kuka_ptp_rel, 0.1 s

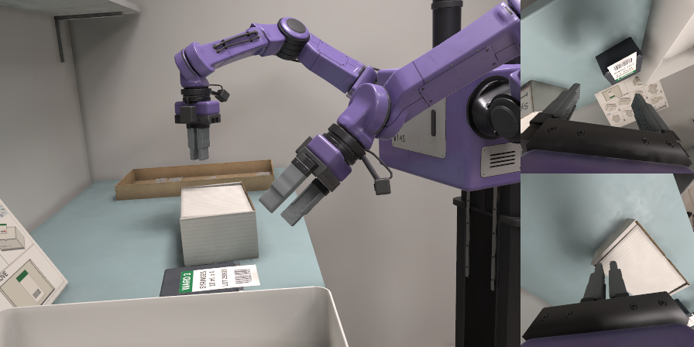R joints 133 24 43 76 -19 -91 16, 590 -189 175, 5 2 -100, -67 74 -2, 12. L joints 163 45 11 124 -104 -27 35, 567 262 155, 74 -14 -66, 57 66 49, 94. Torso joints 692. Base. Camera 848 998 391, -31 -92 -22, -94 34 -7

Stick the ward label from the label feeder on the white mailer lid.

R: PTP_REL {A1 -0.03, A2 -0.24, A3 -0.11, A4 -0.25, A5 0.24, A6 -0.25, A7 0.34}
L: PTP_REL {A1 -0.08, A2 2.17, A3 -0.88, A4 0.42, A5 -4.91, A6 -0.22, A7 -1.48}
